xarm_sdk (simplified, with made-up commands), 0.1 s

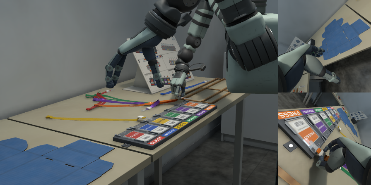R 306 -339 27, -5 1 -100, 34 94 -1, 8, tips 15 24 91, 15 51 92, 6 38 53, -8 36 47. L 327 456 271, 0 0 -100, -100 0 0, 81, tips 13 10 103, 18 -89 104, 3 -90 105, -11 -90 102. Base. Camera 173 1155 427, 20 -95 -24, -98 -20 -2
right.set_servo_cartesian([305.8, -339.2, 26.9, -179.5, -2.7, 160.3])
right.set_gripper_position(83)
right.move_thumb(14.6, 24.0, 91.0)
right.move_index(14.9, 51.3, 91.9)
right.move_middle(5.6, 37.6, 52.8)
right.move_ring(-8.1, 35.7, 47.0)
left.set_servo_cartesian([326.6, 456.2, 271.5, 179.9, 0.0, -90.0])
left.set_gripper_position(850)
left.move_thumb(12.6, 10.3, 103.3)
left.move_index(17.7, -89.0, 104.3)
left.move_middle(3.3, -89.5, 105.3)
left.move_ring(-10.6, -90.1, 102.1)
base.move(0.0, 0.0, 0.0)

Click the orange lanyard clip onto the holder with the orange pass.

right.set_servo_cartesian([305.9, -339.1, 28.3, -179.9, -1.2, 157.8])
right.set_gripper_position(0)
right.move_thumb(15.3, 31.0, 87.8)
right.move_index(15.9, 44.7, 88.2)
right.move_middle(5.6, 37.6, 53.3)
right.move_ring(-8.1, 35.9, 46.7)
left.set_servo_cartesian([327.2, 456.4, 270.9, 179.8, -0.1, -90.0])
base.move(-0.1, -0.1, 0.0)
